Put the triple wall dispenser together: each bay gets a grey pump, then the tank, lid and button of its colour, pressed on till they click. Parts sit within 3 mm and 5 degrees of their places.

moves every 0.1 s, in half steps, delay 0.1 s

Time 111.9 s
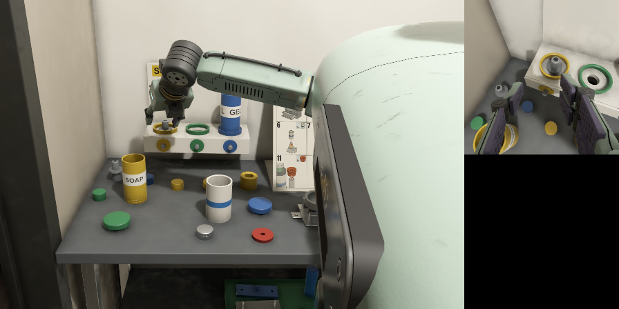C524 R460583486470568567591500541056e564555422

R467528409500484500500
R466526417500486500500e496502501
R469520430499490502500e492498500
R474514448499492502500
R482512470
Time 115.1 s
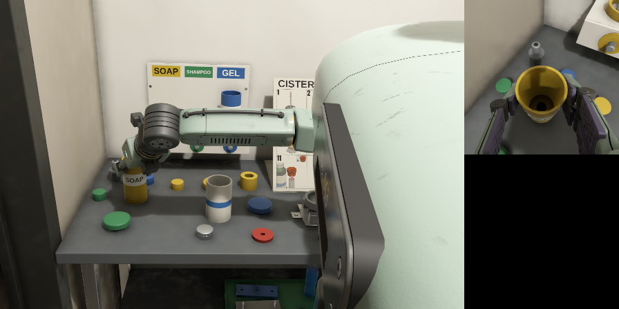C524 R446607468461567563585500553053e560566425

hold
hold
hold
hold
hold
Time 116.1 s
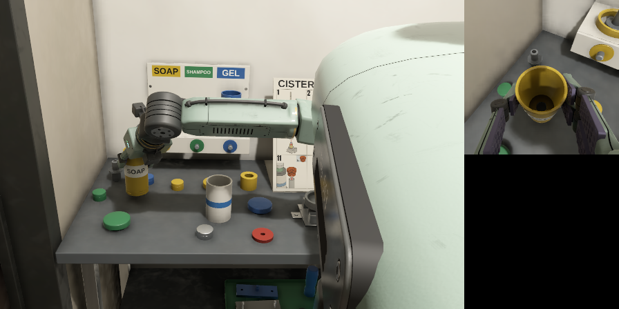C524 R448600469461567563585500552052e561563424

R520418560500506500500
R515416567500508500500
R512412566502510501500
R513414569502510501500e470464487
R514420571502510501500e465464485
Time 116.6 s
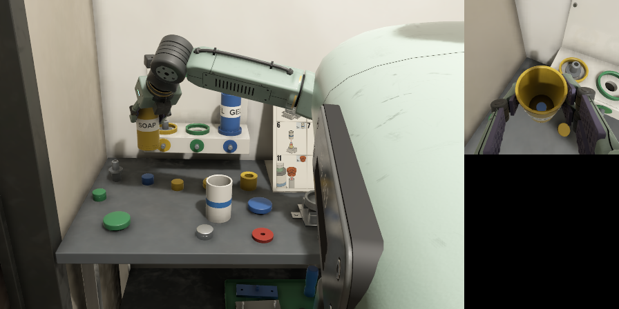C524 R452577486466568565589500546052e560555422

R520436579502510501500
R523456584502510501500
R520486579502508501500
R514510565
R506522542
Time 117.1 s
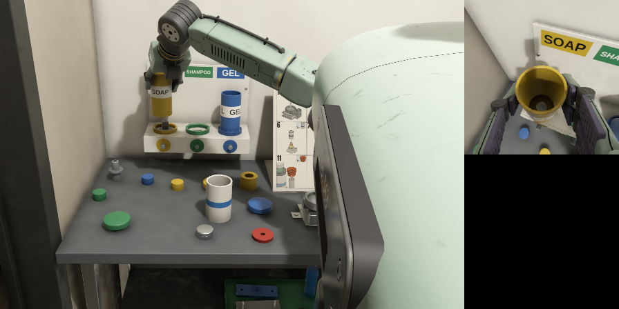C524 R458565507471568568592500539052e549551419

R504522522
R500512508
hold
hold
R500504500
R500510500
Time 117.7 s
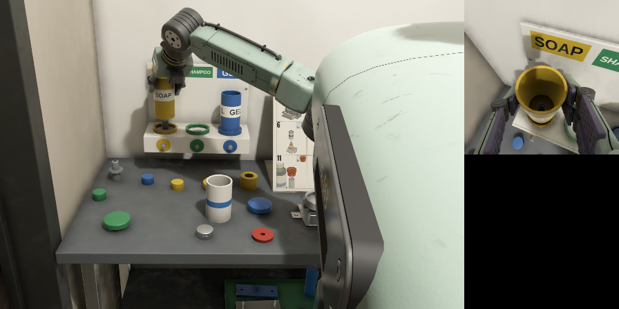C524 R458569512471567568592500539052e547553420

R500518500
R498526499
R500530500
R500530500e509506505
R502528501
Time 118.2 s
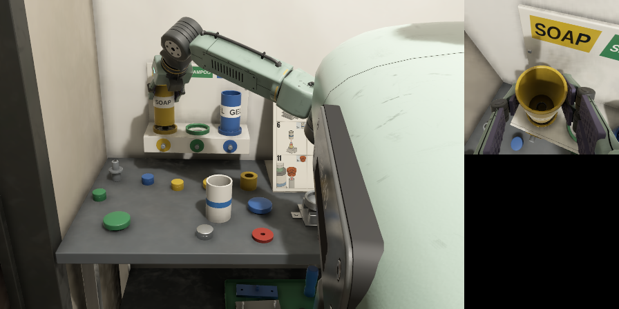C524 R458574511471567568592500539052e548556421

R500524500498500499500
R499526502
R499522504496502499500
R501530504
R501538504493500496500
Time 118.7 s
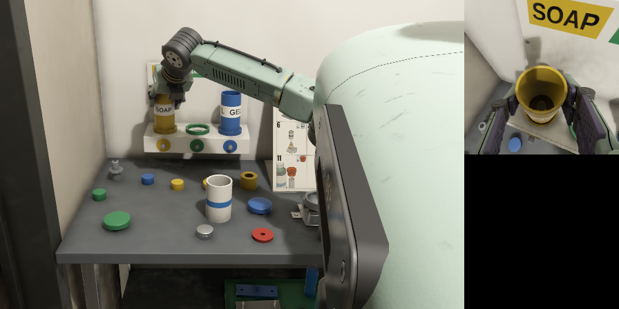C524 R458578512471567568592500539052e549557421

R500546506
R500550506491502495500
R498550506
hold
hold
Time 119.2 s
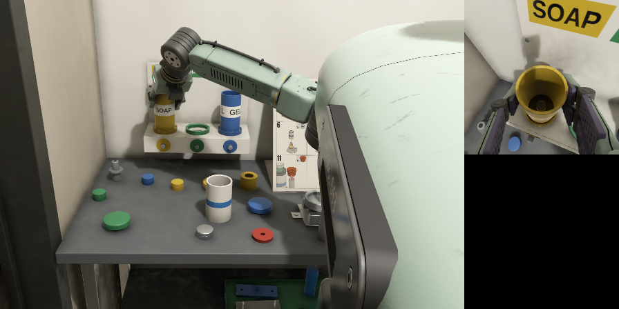C524 R458579512473568568592499538052e548558421

R501536504494500500500
R501526502496500501500
R499516502498500501500
R500506500499500502513
hold
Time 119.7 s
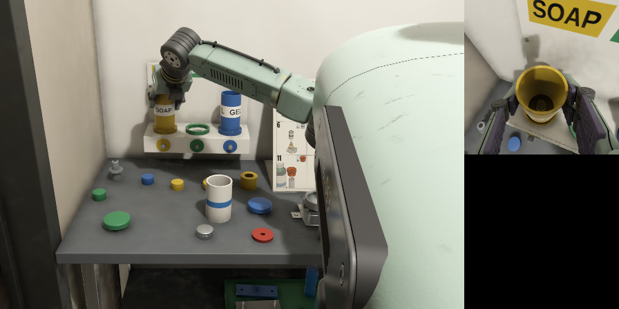C524 R458579512473568568592499538052e548558421

R500504500
hold
hold
R502492494
R506482485
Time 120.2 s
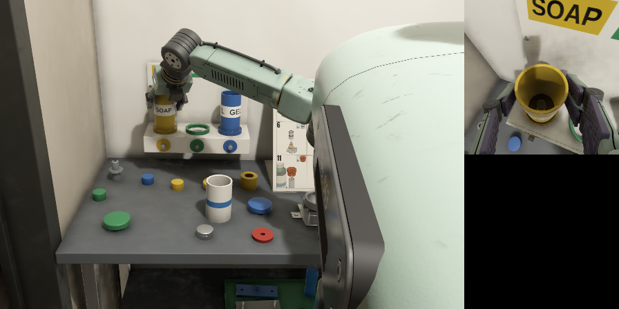C524 R458579511472568568592500538065e549558422

R515466469
R522456454500498500471e547466497
R527458437500496500500
R524472426500496500500
R506500423500496500500
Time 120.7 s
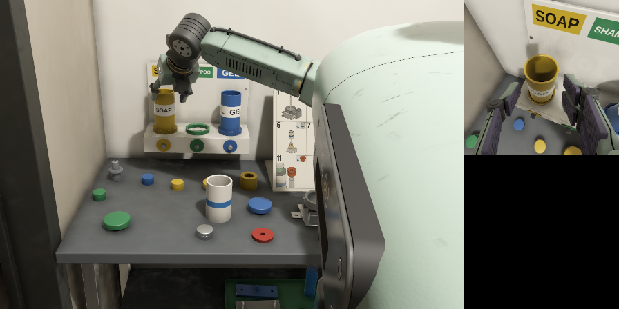C524 R464570499471567568592500540056e559552421

R482528426500494500500
R456554437500492500500e497510503
R439570453500490500500
R429580471498490499500
R428582489500492500500
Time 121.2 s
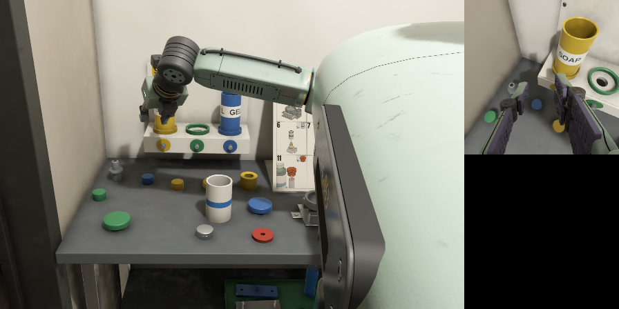C524 R454581482466567566589500546036e564553422

R427576505500492500500
R425568513500492500500
R435554516502494501500
R445542515501494502500e452524494
R465530513
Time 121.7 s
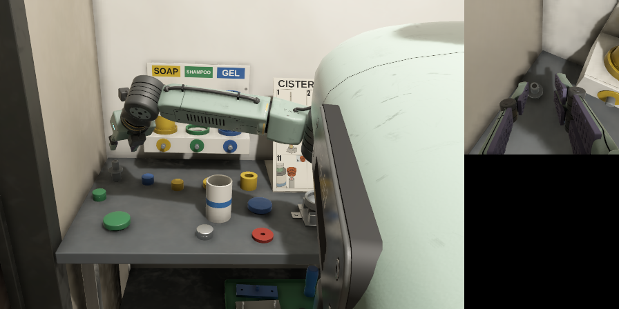C524 R435599485462567564586500552036e547565423

R483518509
R494510505
hold
hold
hold
hold
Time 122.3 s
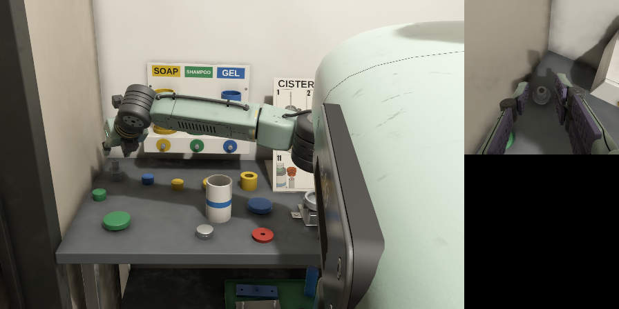C524 R431603486461566564585500553036e542567422

R499504502
R496510505
R495522509
R493530510
R492534512
R493530510
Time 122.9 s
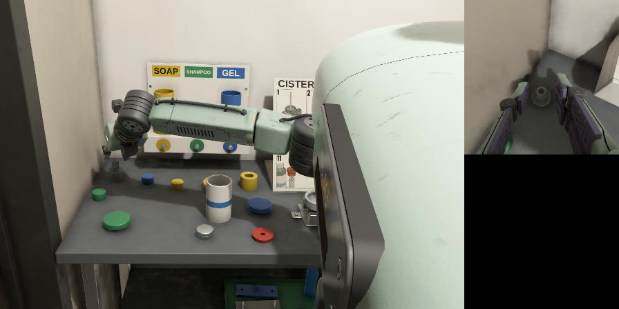C524 R431607488461566564585500552036e541570422

R496522507
R498514506
hold
hold
R500500500500500500473
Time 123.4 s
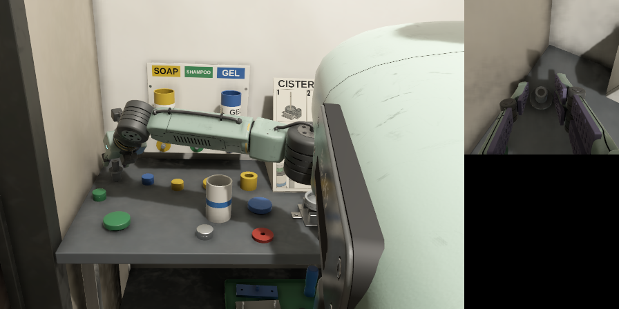C524 R429613490461566564585500553036e539573421

hold
hold
hold
hold
hold
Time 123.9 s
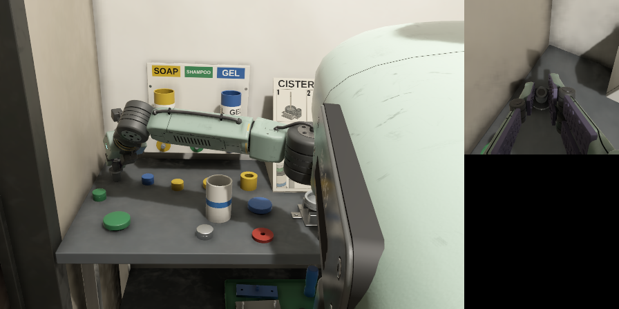C524 R429613490461566564585500553017e539573421

hold
hold
hold
hold
R501488498
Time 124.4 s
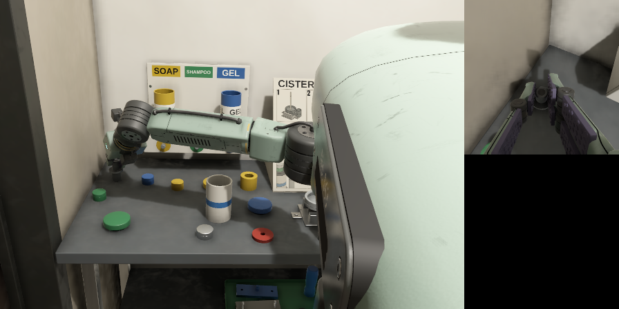C524 R429613490461566564585500553017e539573421

R504474495
R514454489
R527438485e530460505
R550430479500504500500e550450507
R571432477500508500500
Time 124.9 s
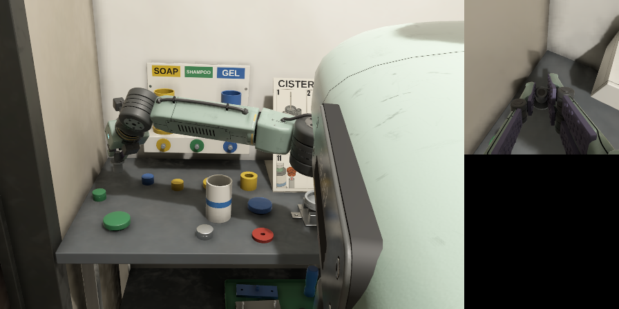C524 R432603488460566564585500553017e543568422

R582436483498510499500
R588436493498512499500
R588436507499512498500
R587438524499512498500e554462493
R585446544500514500500e550468492
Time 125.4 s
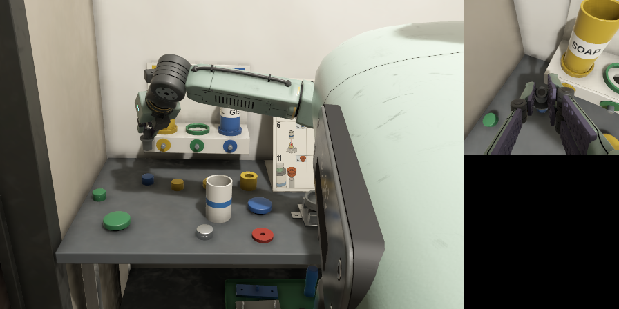C524 R454585485467566567590500545017e562557423

R578462561500514500500
R575478577500514500500
R566494580500512500500
R552508572500510500500
R535514556502506501500
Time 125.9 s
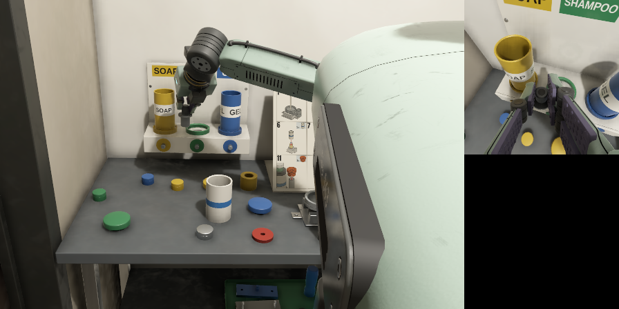C524 R475576502475567570594500533017e571553422

R522516540e501508502
R510516522
R504508507
hold
hold
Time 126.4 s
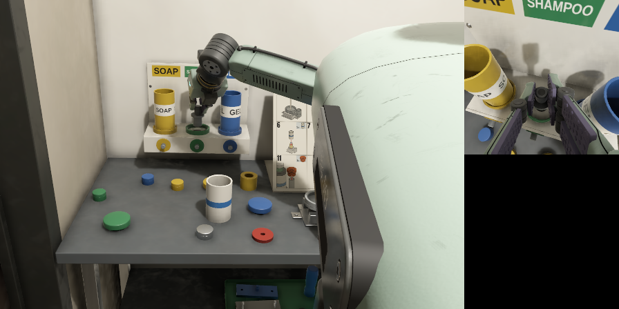C524 R481580511477566571595500531017e572556423

hold
R498502499
R498506499
R498510499
R500510500
R500512500
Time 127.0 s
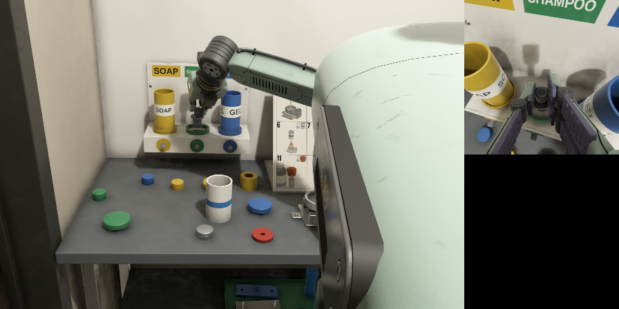C524 R481581511477566571595500531017e572557423

R500512500
R500512500
R500510500
R500510500
R502512501
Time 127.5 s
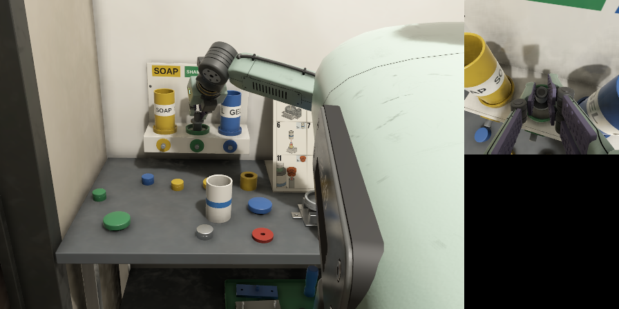C524 R481584511477566571595500531017e572558423

R500514500
R500512500
R501510498
R500512500
R500512500
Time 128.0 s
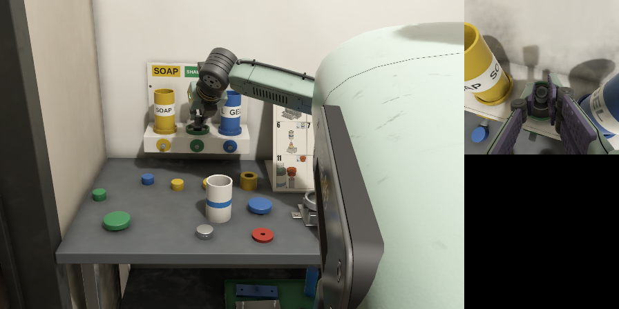C524 R481587511477566571595500531017e573560424

R500510500
R500510500
R500512500
R500512500498502499500
R500508500
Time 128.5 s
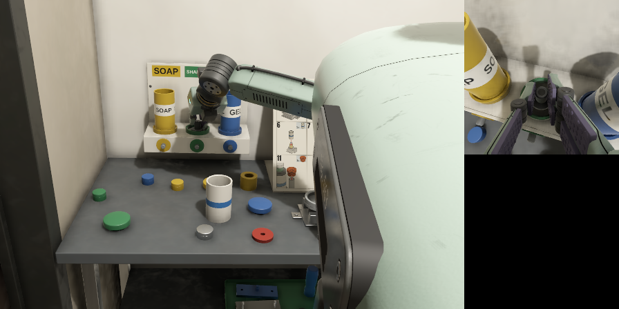C524 R481591511477566571595500531017e574561424

hold
hold
R500504500500500500510
R500504500500500500508
hold
hold
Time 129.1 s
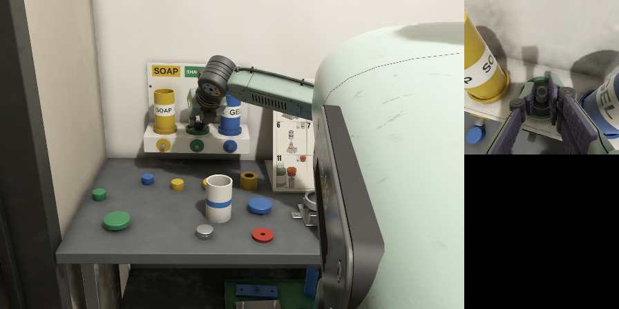C524 R481591511478566572595500530022e573562424

R502498501
R502488499
R502472494e501480496
R503450484e504468493
R510440467498502499540e514464489
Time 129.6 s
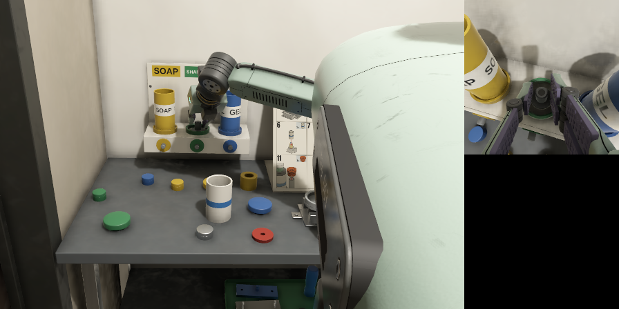C524 R481588510478566571595500530025e573560424

R519442443498506499540e527460485
R529456425498510499540e541462483
R536476413498512499540e547468483
R548494410498516499533
R559504415496516499500e552500488
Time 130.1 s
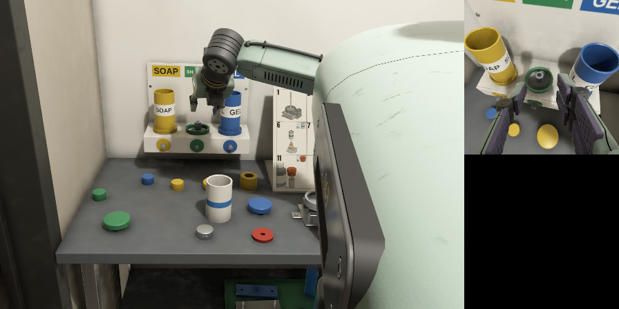C524 R487576494482567572597500524048e582550420

R567502422496516499500e553512491
R577500431496518499500e557502484
R584494435496518499500e560488474
R588486443496518499500
R587478447496518499500
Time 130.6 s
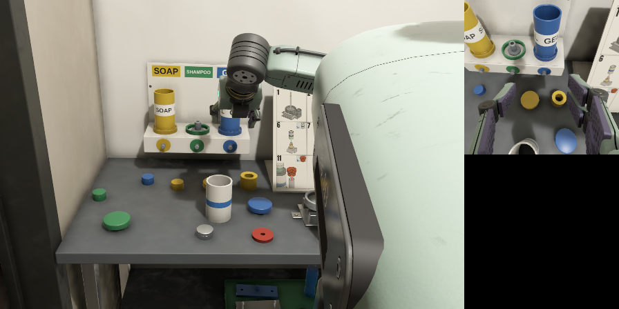C524 R506575473494568573600500509072e598549415

R583468445496518499500
R582468443494518500500
R585478446494518500500e556486458
R591492454496518499500e563482448
R596502460496518499500e567488443
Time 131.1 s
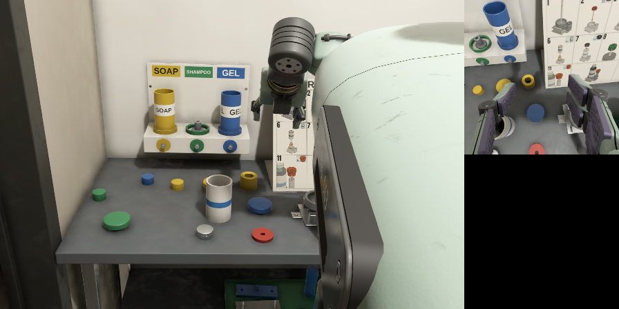C524 R529568458505571571600501493072e614545405

R598510465496516499500e567506445
R600518467496518499500e568520445
R601522468498518501500e567530443
R598524471498518501500e564528438
R600528473496518501500e560518426
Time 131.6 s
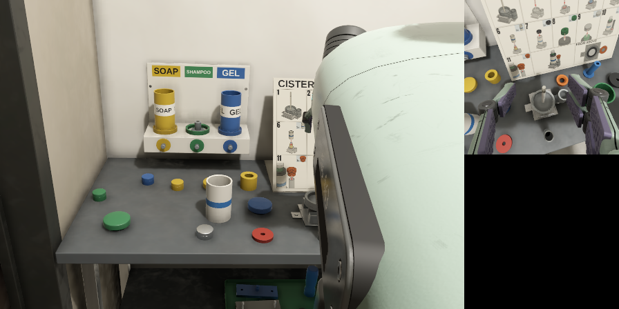C524 R556571448515572568597500477072e633548389

R597532477496518499500e555504414
R594540480496516499500e549500406
R590546485498516501500e544516417
R578550492498512501500e532534441
R556550502498508499500
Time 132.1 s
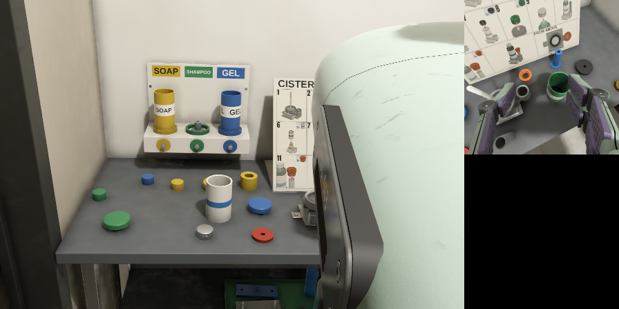C524 R582581442525574563593500462072e647552366

R534542506
R517530507
R507516504
hold
hold
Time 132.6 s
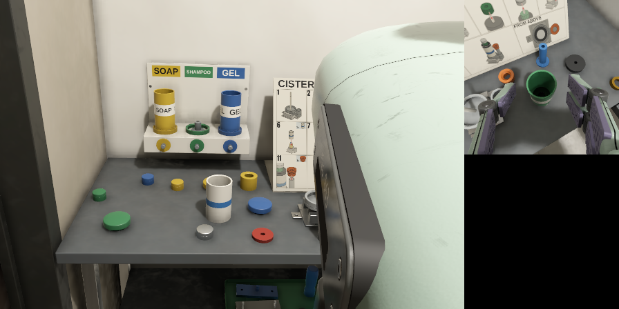C524 R591591443528574561591500459072e651559360

hold
R499504502
R501510504
R504518507
R505524512
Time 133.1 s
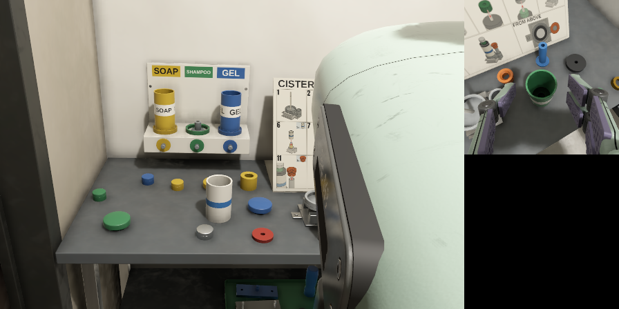C524 R591592443528574561591500459072e651560361

R504532514
R506538516
R508540515
R506538514
R505532512
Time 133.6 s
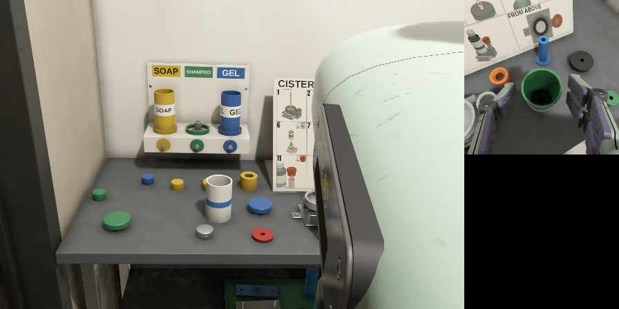C524 R593602447528574561591500459072e652565362

R505524510
R504516507
R503510505
hold
hold
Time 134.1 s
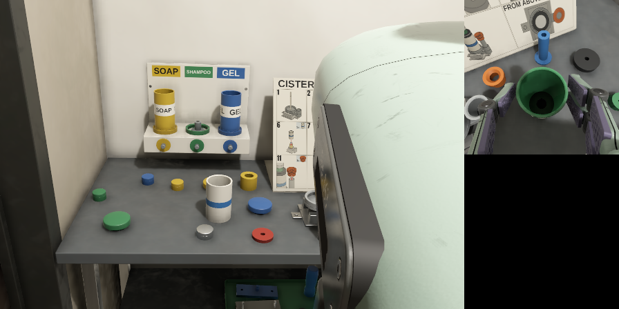C524 R594607450528574561591500459072e652568363

R500500500500500500469
hold
hold
hold
hold
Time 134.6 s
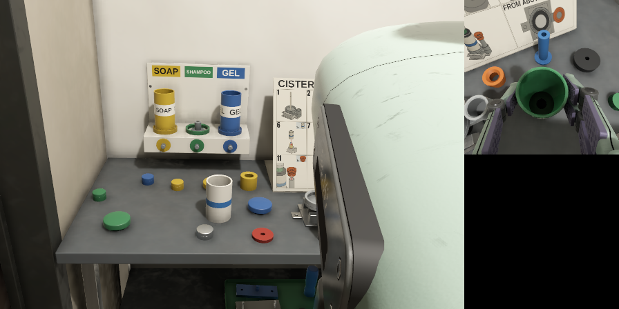C524 R594607450528574561591500459054e652568363

hold
hold
hold
hold
hold
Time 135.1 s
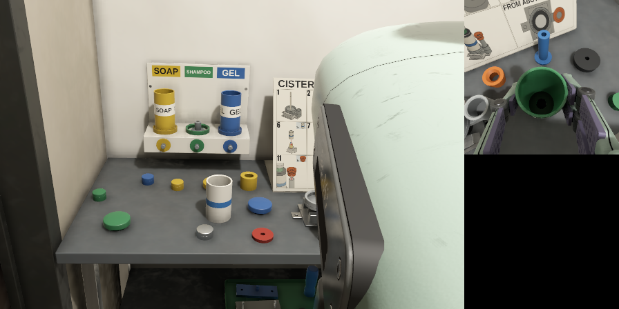C524 R594607450528574561591500459052e652568363

R499488498
R497474497
R495454494e497470497
R491434495
R482416497500496500500
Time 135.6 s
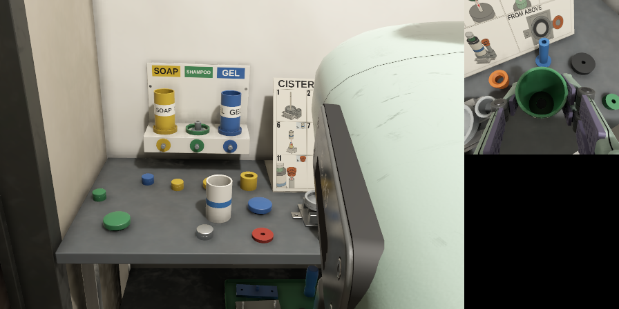C524 R593600449528574561591500459052e652565362

R475404501500492500500
R465398504500490500500
R460404509500488500500e476450524
R450406514500488500500e470446531
R443414516500488500500e463452541
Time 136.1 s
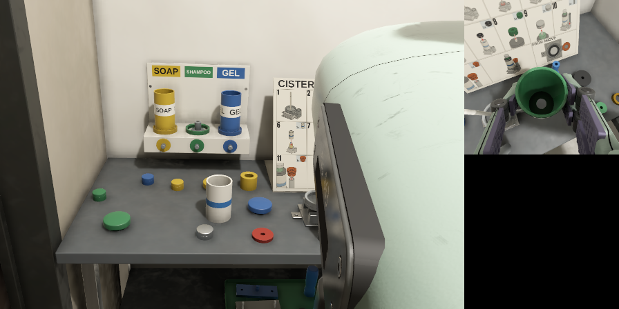C524 R584574450522575563594500467052e647552367

R431424521502486501500e457454546
R423434527502486501500e452454548
R413448533502486501500e444458556
R406460537502486501500e437468563
R405476538502486499500e435496579
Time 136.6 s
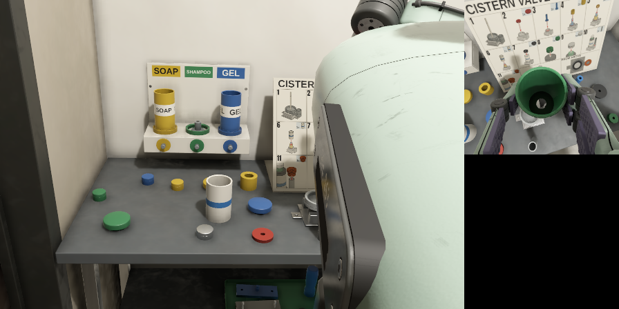C524 R563555457514575565598500479052e634539380

R402486542500486500500e432504580
R401494544500486500500
R401496544502486501500e429504564
R401502546502486501500e426520568
R402508548502486501500
